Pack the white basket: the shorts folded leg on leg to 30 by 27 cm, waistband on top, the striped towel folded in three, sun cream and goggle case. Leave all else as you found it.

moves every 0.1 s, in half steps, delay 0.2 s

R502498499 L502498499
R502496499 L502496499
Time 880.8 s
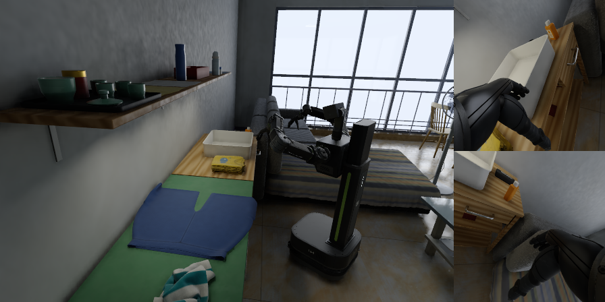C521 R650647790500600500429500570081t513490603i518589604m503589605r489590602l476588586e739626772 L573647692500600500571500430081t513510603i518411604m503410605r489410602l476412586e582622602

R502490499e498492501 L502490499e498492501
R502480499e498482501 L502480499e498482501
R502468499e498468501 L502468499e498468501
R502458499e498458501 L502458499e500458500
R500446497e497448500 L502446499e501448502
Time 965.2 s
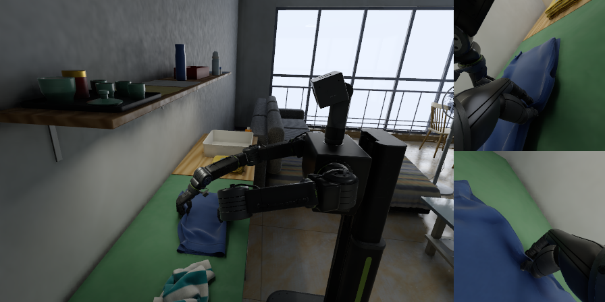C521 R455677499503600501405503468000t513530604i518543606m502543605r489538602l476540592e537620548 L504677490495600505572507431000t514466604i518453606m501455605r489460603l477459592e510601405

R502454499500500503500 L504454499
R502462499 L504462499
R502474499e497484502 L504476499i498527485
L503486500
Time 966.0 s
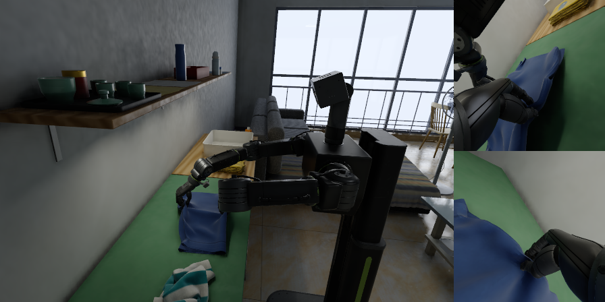C521 R455666499501600500405501468000t513530604i518543606m502543605r489538602l476539592e537615551 L505666490495600505572507431000t514466604i518453606m501455605r489460603l477459592e510593403

R504488499500498503500 L504488499501502502500
R504478499500496503500 L506478498501504502500e502480496
R507462499498494504500 L506462498502508503500e501466489
R508448501498490507500 L509450498502512503500
R510436500496488508500 L512438499504516505500
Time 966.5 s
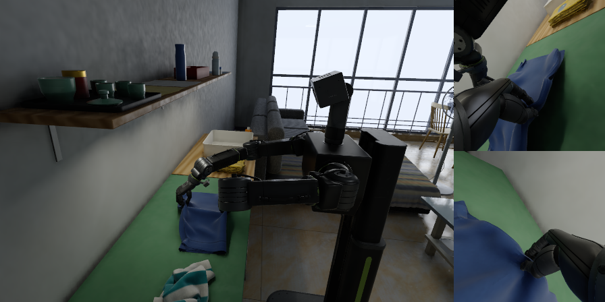C521 R455664499500600500405500467000t513530604i518543606m502543605r489538602l476539592e537615552 L505664490495600505571507430000t514466604i518453606m501455605r489460603l477459592e510593403

R513428500496486511500 L514430499505518503500
R516426500496486511500 L516424500507520505500
R517422499496484511500 L516422500507520505500
R518422501494484512500i497473484 L518422501507520505500e513448474
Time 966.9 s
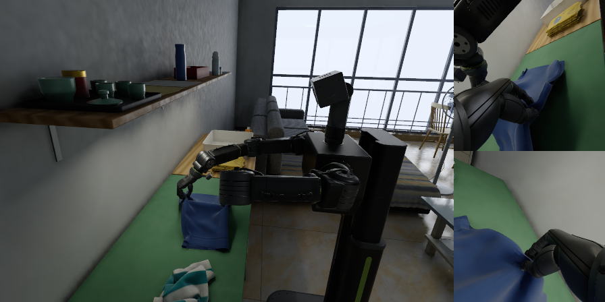C521 R456656499496600498407496463000t513530604i518543606m502543605r489538602l476539592e538612555 L506656490493599507566510426000t514466604i518453606m501455605r489460603l477459592e510586400

R520422502494484512500 L518424501507520505500e515444478
R521424504493484513500 L521424501507520502500
R523424507493486513500e518472532 L524424504507520502500
R525428506490486513500e520478532 L524428504507520502500
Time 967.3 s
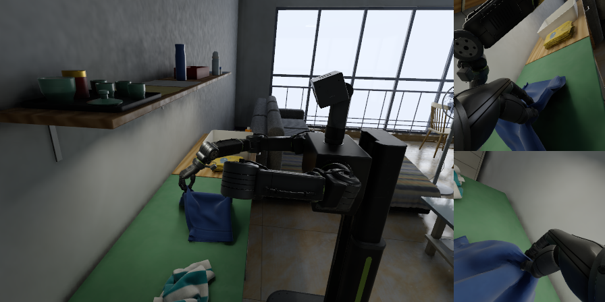C521 R459643499489599495412488454000t513530604i518543606m502542605r489538602l476539592e541609560 L509643490491599512556515419000t514466604i518453606m501455605r489460603l477459592e512578396

R525434509491488512500 L524436504505520503500
R522446508493488511500 L521448504505516503500
R518458506495492509500 L518458504504512502500
hold
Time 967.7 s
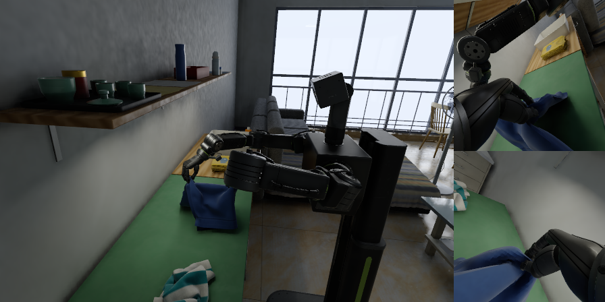C521 R461634500483598490416481449000t513530604i518543606m502542605r489538602l476539592e544605565 L511634491491598516548518414000t514466604i518453606m501455604r489460603l477459592e515571393

L507484499503504500500
R504494499498498501500 L504494499
hold
hold
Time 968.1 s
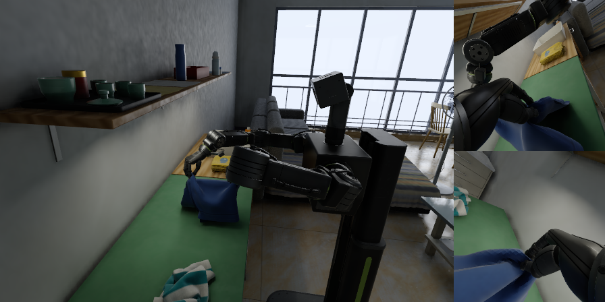C521 R463629501480597487419476447000t513530604i518544606m502542605r489538602l476539592e546604568 L513628492491598518544521412000t515466604i517453606m501455604r489460602l477459592e516567392

hold
hold
hold
hold
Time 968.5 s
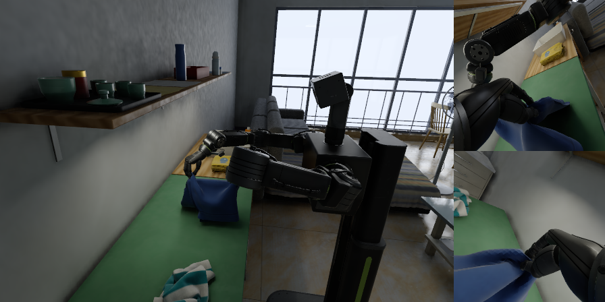C521 R463628501480597487419476447000t513530604i518544606m502542605r489538602l476539592e546604568 L513628492491598519543521412000t515466604i517453606m501455604r489460602l477459592e516568392

hold
hold
hold
hold
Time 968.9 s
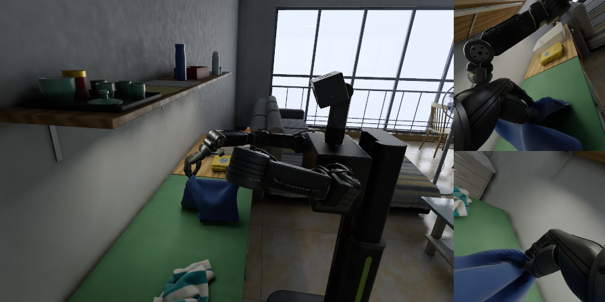C521 R463628501480597487419476447000t513530604i518544606m502542605r489538602l476539592e546604568 L513628492491598519543521412000t515466604i517453606m501455604r489460602l477459592e516568392

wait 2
R502496499 L502496499
R502490499e498490497 L502490499e501486502
R502478499e498478497 L502478499e501474502
R502462499e498462497 L504462499e500460503
R502446499e498450497 L504446499e500448500
R503432498e498440497 L504432499e502438499
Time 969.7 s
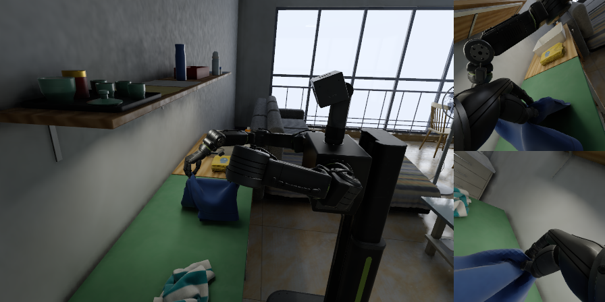C521 R463627501480597487419476447000t513530604i518544606m502542605r489538602l476539592e546603568 L513627492491598519543521412000t515466604i517453606m501455604r489460602l477459592e516566392

R503426498e496436498 L503426498e504432499
R503428498e496438498 L503430498e504434499
R503438500e498442497 L503438498e502442499
R503442500e498444497 L502442499e498444501
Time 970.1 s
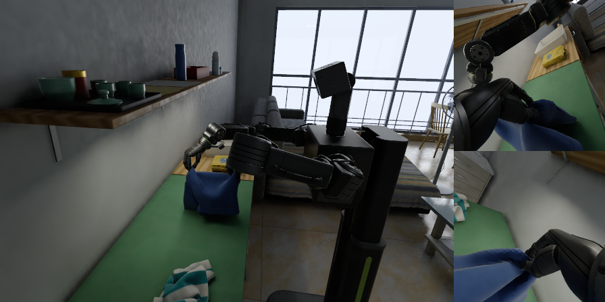C521 R463618500480597487419476447000t513530604i518544606m502542605r489538602l476539592e546594568 L513618492491598519543521412000t515466604i517453606m501455604r489460602l477459592e517557392

R503438500e498440497 L503440500e498442501
R502436499e498440497 L503438500e498440501
R502436499e498438497 L504438499e498440501
R502436499e498438497 L503436498e500438500
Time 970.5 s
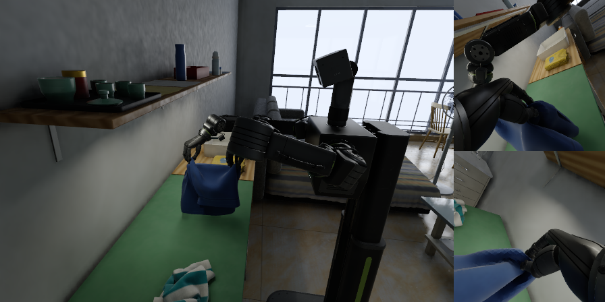C521 R463609501480597487419476447000t513530604i518544606m502542605r489538602l476539592e546585568 L513609492491598519543521412000t515466604i517453606m501455604r489460602l477459592e517548392

R502438499e498438497 L503438498e500438500
R502436499e498440497 L503436498e500438500
R503434498e498438497 L504436499e500438500
R503436498e498440497 L504438499e498440501
